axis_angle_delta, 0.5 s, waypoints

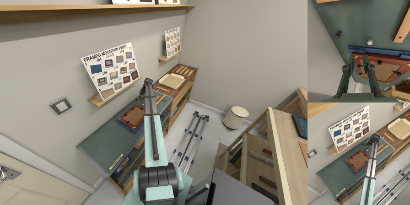R 606 -547 82, 26 35 -90, -96 5 -26, 24. Base. Head -56 42. Camera 1 100 841, 41 -62 -67, -83 -55 0

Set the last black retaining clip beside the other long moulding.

position: 8.1 -3.8 -3.0; rotation: 0.48 0.26 -0.84 36.9
base: 0.0 0.0 0.0
